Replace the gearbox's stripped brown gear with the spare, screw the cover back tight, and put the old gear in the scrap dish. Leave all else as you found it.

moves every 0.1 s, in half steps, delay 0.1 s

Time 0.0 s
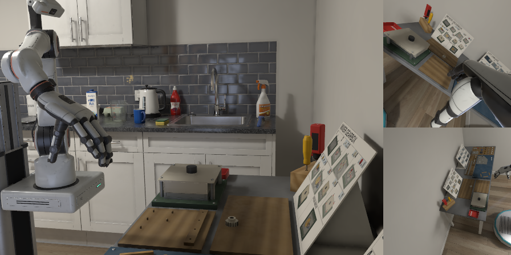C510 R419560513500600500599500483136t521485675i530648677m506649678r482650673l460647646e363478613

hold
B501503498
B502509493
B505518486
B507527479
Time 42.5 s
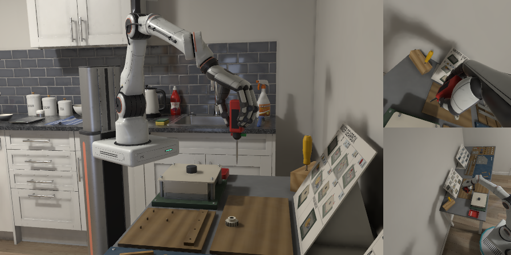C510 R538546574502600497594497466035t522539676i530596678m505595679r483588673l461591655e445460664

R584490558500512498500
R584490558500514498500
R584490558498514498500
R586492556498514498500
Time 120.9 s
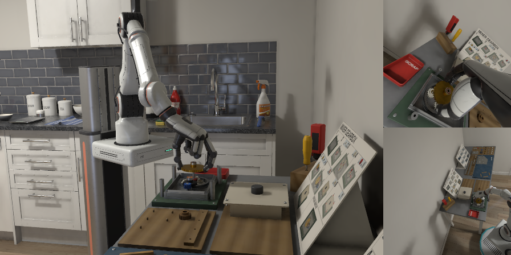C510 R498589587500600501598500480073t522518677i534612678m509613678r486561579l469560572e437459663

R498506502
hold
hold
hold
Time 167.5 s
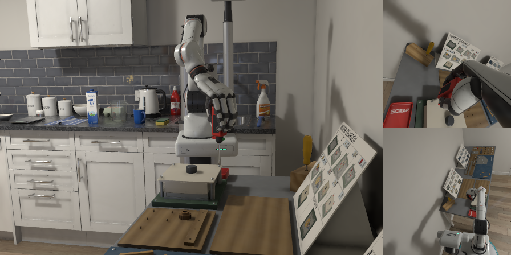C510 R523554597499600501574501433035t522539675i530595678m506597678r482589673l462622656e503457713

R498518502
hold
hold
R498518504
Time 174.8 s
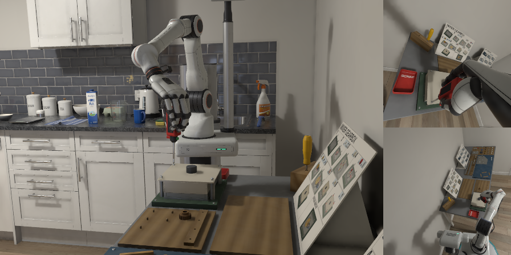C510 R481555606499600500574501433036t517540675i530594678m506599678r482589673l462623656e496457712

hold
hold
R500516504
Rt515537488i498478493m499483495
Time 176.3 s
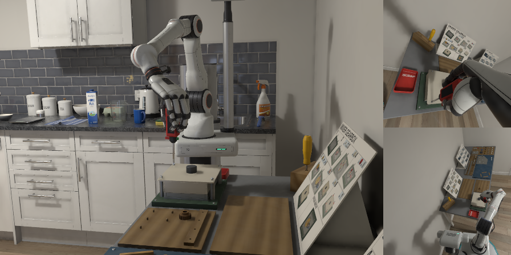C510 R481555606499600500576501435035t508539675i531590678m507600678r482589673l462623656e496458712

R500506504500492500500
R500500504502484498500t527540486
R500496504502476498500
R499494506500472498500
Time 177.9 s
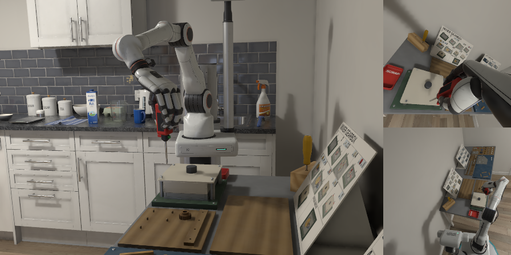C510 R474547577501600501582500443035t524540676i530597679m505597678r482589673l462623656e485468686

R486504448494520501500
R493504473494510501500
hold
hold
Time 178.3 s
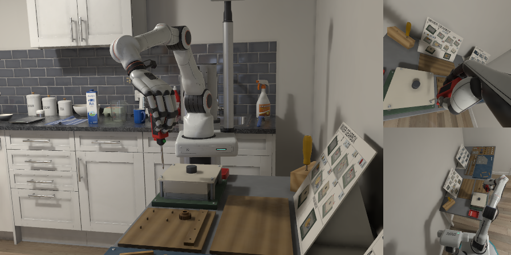C510 R472548567502600499575498433035t524540676i530597679m505597678r482589673l462623656e483472681

R500498502
hold
Rt504536487m501487495
hold
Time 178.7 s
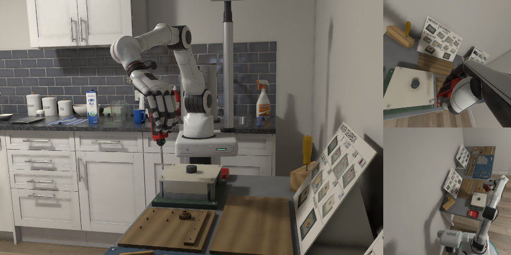C510 R472549567501600498575498433035t524540676i530597679m505597678r482589673l462623656e483471681

hold
hold
R495496489
R492498481
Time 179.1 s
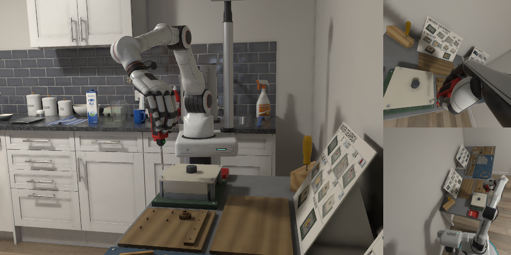C510 R472549567501600498575498433035t525540676i530597679m506597678r482589673l462623656e483471681

R494504485
R498508498t504536487
R500510502
R502510502
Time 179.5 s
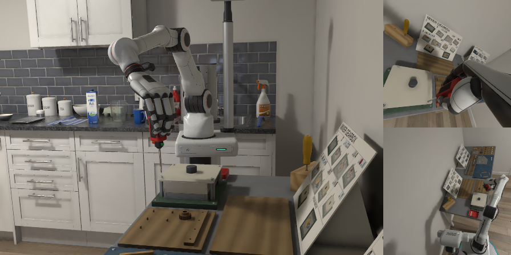C510 R471551564501600498575498433035t526540676i530597679m506597678r482589673l462623656e482474678

R502512502
R502514504
R500516504
R500518502
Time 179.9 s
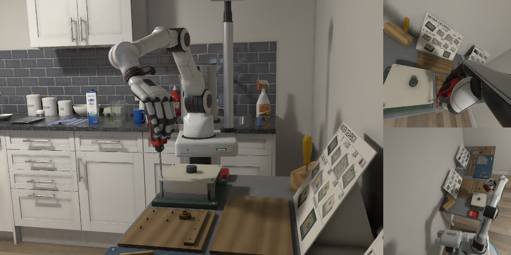C510 R471553564501600498575498433035t527540676i530597679m506596678r482589673l462623656e482474678

R500520502
hold
hold
hold
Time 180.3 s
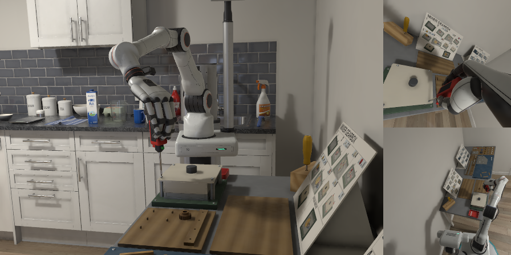C510 R471554564501600497575497433035t527540676i530597679m506596678r482589673l462623656e482474678

hold
Rt504536487m500488496
hold
hold
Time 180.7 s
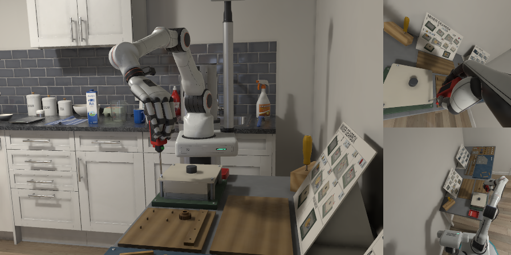C510 R471554564501600497575497433035t528540676i530597679m505596678r482589673l462623656e482474678

R500520504
hold
Rt498536487
R500520502
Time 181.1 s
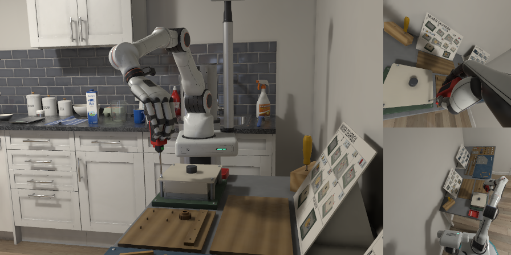C510 R471554564501600497575497433035t528540676i530597679m505596678r482589673l462623656e482474678

hold
hold
hold
R500520504
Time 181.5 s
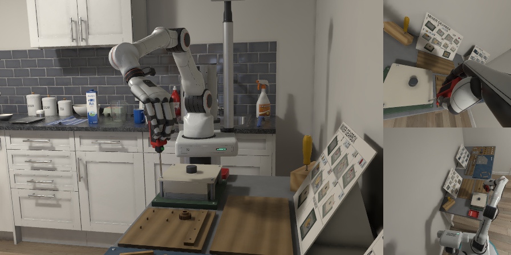C510 R471554564501600497575497433035t526541676i530597679m505597678r482589673l462623656e482474678

hold
hold
hold
R500520502
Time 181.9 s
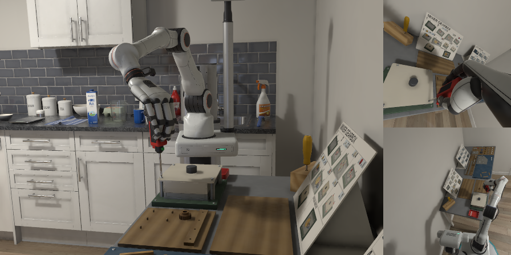C510 R471554564501600497575497433035t526541676i530597679m505597678r482589673l462624656e482474678

hold
hold
hold
hold
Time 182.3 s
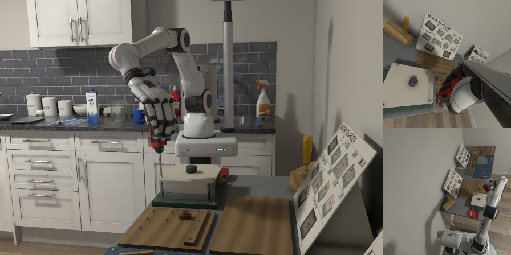C510 R471555564501600497575497433035t526541676i530597679m505597678r482589673l461624656e482474678

hold
hold
R500518504
hold
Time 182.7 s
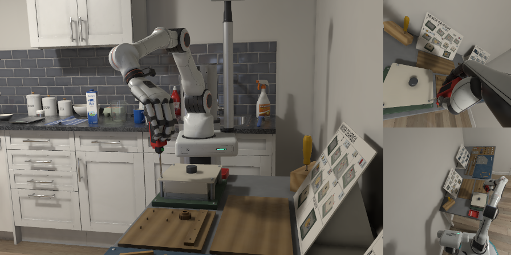C510 R471555564501600497575497433035t525541676i530597679m505597678r482589673l461624656e482474678

hold
Rt511539487i498480494
Rt518541486i498484495
hold
Rt520541486
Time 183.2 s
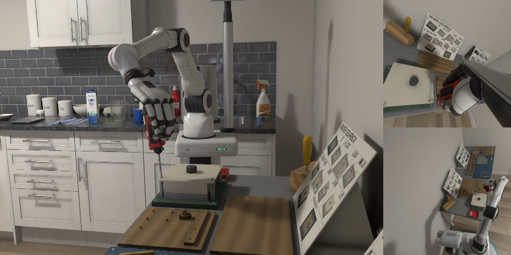C510 R471555564501600497576497435036t513537676i530591678m506598678r482589673l461624656e482475677

R502508500502496500500
R502502500502486500500t521542486i499483495
R502498500500478500500
R504496500500472500500t520543484
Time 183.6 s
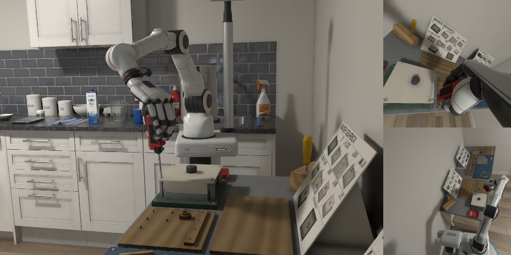C510 R470555564501600498581497442036t517537676i530592678m506597678r482589673l461624656e481476675

R506494501500468500500
R508488501500470500500t515542484i498479493m500488496
R520468500500484500500t511540485i498477493
R541448496500500500500
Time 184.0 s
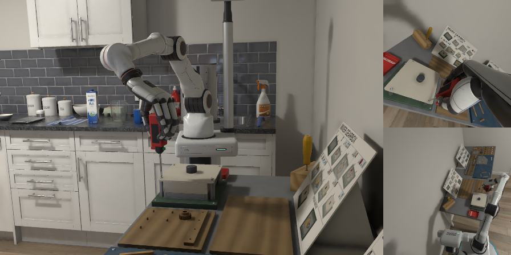C510 R471554564501600498593498463035t527539676i530596679m505596678r482589673l461624656e478483669

R575446492496516500500t498538487i499474492
R598464491494524503500
R608498488496528504500
R608498486496528502500
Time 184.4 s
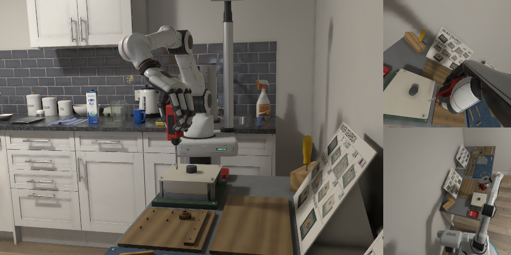C510 R488548561500600496588498452035t526540676i530597679m505596678r482589673l461624656e485477673

R604496487494526501500
R598496491492524501500t502537487
R577500492494520501500
R553502496494514499500
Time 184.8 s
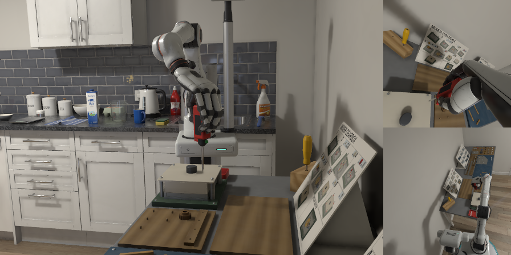C510 R509548558497600493577498437035t525540676i530596679m505597678r482589673l461624656e496470681

R526502499
Rt503537486
hold
hold
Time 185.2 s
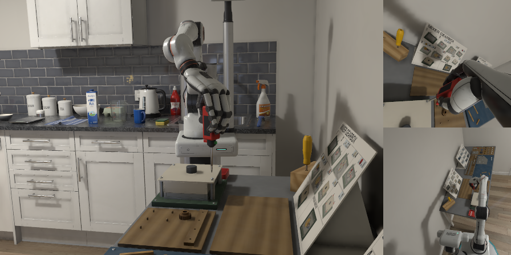C510 R514548557497600491574497433035t525540676i530596679m505597678r482589673l461624656e499468683

hold
hold
Rt504537486
hold
hold
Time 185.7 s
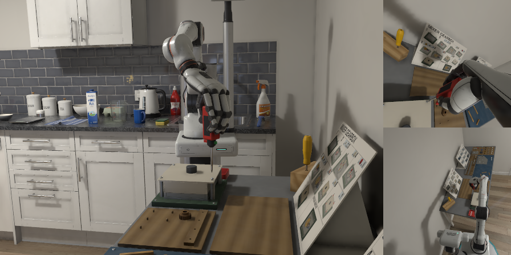C510 R514548557497600491574496433035t527540676i530597679m505596678r482589673l461624656e499468683

hold
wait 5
R500504500
R500510498
R500514498t504537486
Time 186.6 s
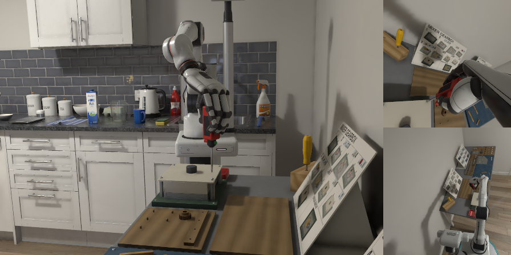C510 R514549557497600491574496433035t527540676i530597679m505596678r482589673l461624656e498468683

R500512500
R500512502
R500514502
R498516504
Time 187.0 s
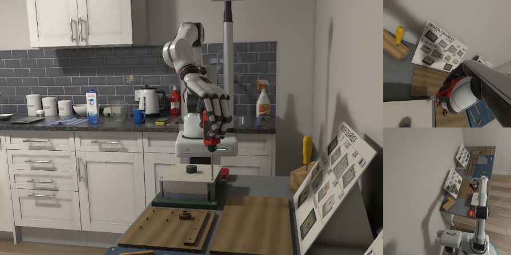C510 R515553556497600491575496433035t529540676i530597679m505595678r482589673l461624656e498469682

R498520504
R498522504
hold
Rt497536487
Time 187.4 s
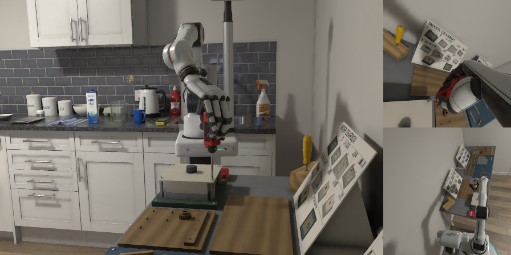C510 R515553556497600490574495433034t529541676i530597679m505595678r482589673l461624656e498469681

hold
hold
hold
hold
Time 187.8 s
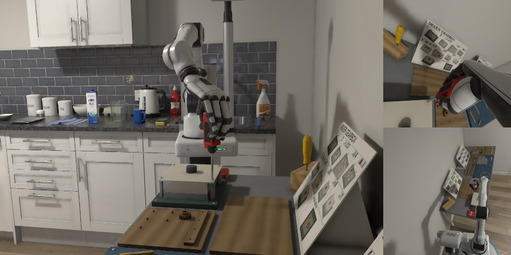C510 R515553556498600490574495433035t526541676i530597679m505597678r482589673l461624656e498469681

hold
hold
hold
hold
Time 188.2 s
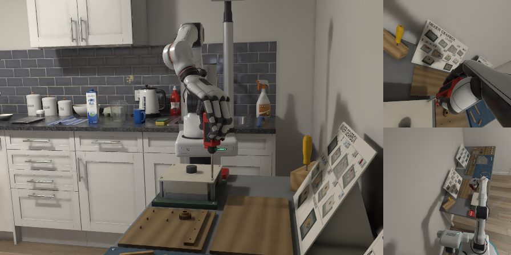C510 R515554556498600491574495433035t526541676i530597679m505597678r482589673l461624656e498469681

hold
R498520502
Rt502536487m501487496
hold
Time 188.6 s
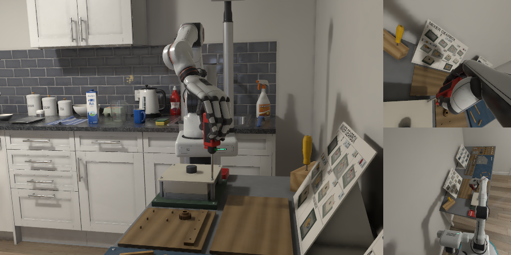C510 R515554556498600491574495433035t526541676i530597679m505597678r482589673l461624656e498469681

hold
hold
hold
hold
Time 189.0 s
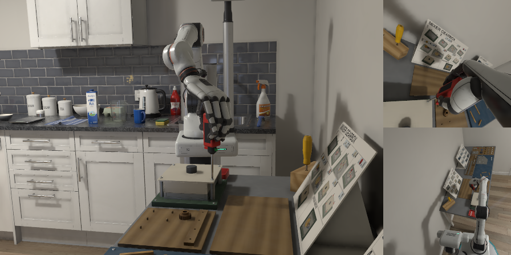C510 R515554556498600491574496433035t526541676i530597679m505597678r482589673l461624656e498469681

R498520504
hold
Rt503536487
hold
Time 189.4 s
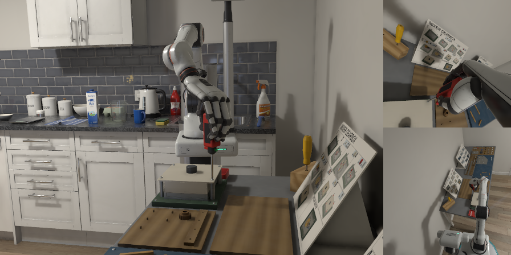C510 R515554556498600491574495433035t526541676i530597679m505597678r482589673l461624656e498469681

hold
hold
hold
hold
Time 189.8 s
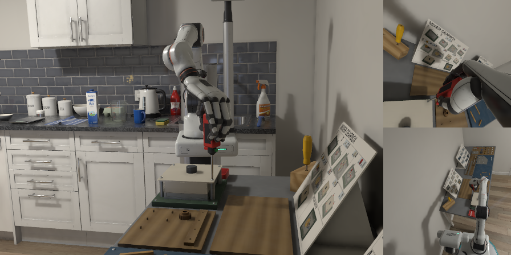C510 R515554556498600491575496434035t526541676i530597679m506597678r482589673l461624656e498469681

Rt506537487i498474492m500486495
Rt509537486i498475492
hold
Rt514539485i498478493
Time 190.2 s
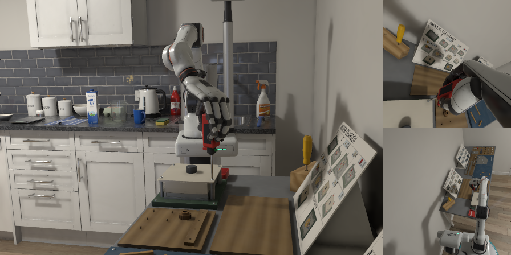C510 R514555557498600491575496434036t519539676i530594678m506598678r482589673l461624656e498469681

Rt516540486i498480494
hold
Rt518540486
hold
R500514502502502500500t519541485
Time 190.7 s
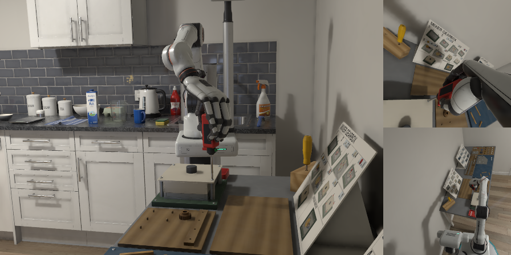C510 R514555556497600491576496435036t519538676i530593678m506598678r482589673l461624656e498469681

R500508502502494500500
R500502502500484500500
R500498504500476500500t519542484m500487496
R500496504500470500500
